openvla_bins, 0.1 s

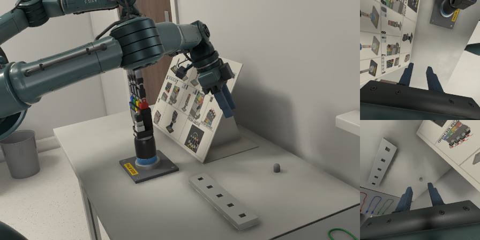R 128 -29 1129, 44 85 28, 25 -42 87, 40. L -136 -183 1395, 11 93 36, -90 24 -35, 34. Base. Camera 567, -10 -93 -36

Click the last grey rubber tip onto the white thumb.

141 139 129 127 120 119 92 128 128 128 128 128 128 79 128 128 128
